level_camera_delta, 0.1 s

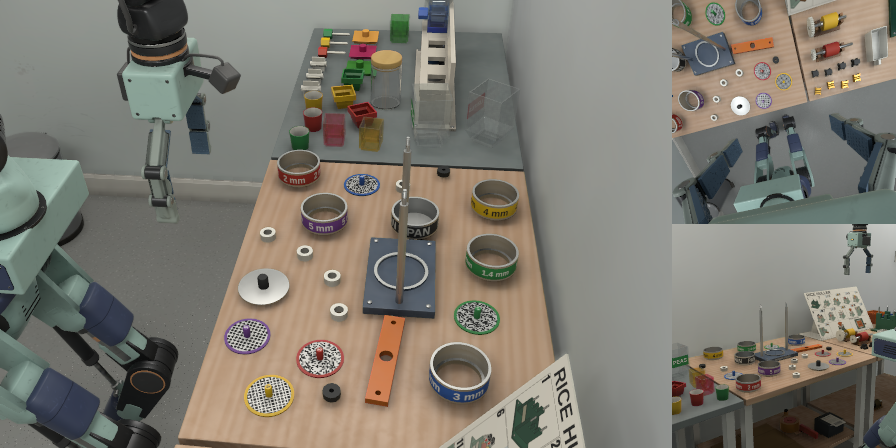R -205 524 722, 0 100 0, -12 0 -99, 138. Base. Camera 934, -1 64 77, 100 2 0

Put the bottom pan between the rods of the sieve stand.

R500500501500500500500 B520528500
